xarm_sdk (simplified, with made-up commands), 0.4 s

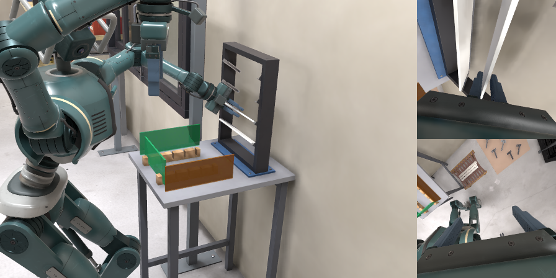R 313 -365 520, 0 0 -100, 0 -100 0, 110. L 580 336 204, 84 2 -54, 52 22 82, 18. Base. Camera 371 -1213 765, 6 91 -40, 100 -5 4
right.set_servo_cartesian([313.3, -364.6, 519.8, -179.9, 0.0, 0.0])
right.set_gripper_position(850)
left.set_servo_cartesian([579.9, 335.9, 203.5, 123.3, 10.0, 98.0])
left.set_gripper_position(137)
base.move(0.0, 0.0, 0.0)

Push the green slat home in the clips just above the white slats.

right.set_servo_cartesian([313.1, -364.6, 519.8, -180.0, 0.0, 0.0])
left.set_servo_cartesian([513.4, 322.3, 225.0, 127.7, 7.6, 91.7])
left.set_gripper_position(252)
